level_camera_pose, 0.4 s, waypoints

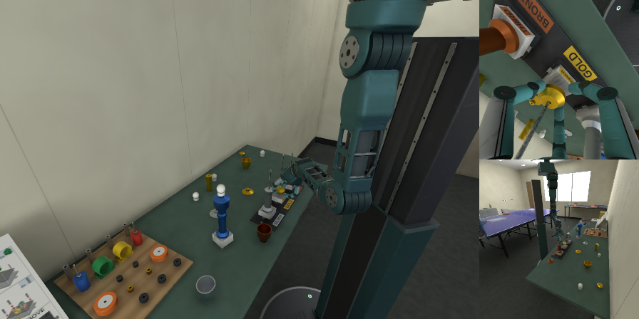R 204 625 864, -27 93 27, -30 19 -94, 47, tips 0 -34 152, 23 13 150, -30 17 152. Base. Camera 697, 0 47 88, 100 -1 0
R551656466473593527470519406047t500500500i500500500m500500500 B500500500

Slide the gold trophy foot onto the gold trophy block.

R551662466473593527470519406032t500507498m508498498
